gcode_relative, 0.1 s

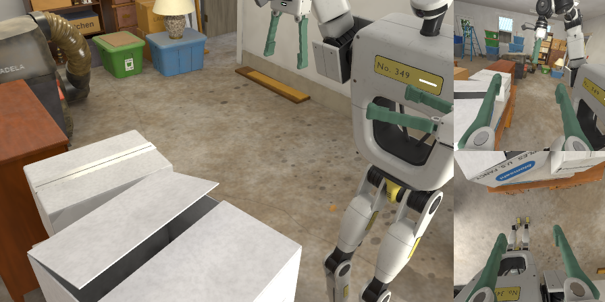R 399 -179 1502, 2 0 -100, 7 -100 0, 106. L 418 160 1512, 3 -100 -7, -100 -3 0, 124. Camera 1125 550 1885, -49 -67 -56, -81 59 0

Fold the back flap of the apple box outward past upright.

T1 G91 G1 X2.8 Y-1.5 Z-7.2 A0.1 B-1.2 C3.9 S66.3
T2 G91 G1 X0.0 Y-0.1 Z0.0
